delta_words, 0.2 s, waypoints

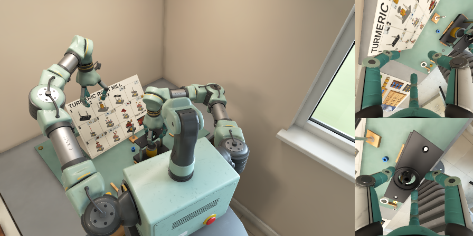R -60 817 772, 0 100 0, 72 0 -70, 62, tips 0 -51 147, 28 18 146, -28 18 146. L -330 644 822, 0 100 0, 96 0 27, 68, tips 0 42 146, 36 -21 147, -36 -21 146. Base. Camera 986, 4 67 75, 100 -6 0

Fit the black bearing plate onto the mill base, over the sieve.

R down 12 near 1 tipaway 0 close 15t500524496i497483496m501485497 L right 0 open 1i500500500m499500500 B500500500
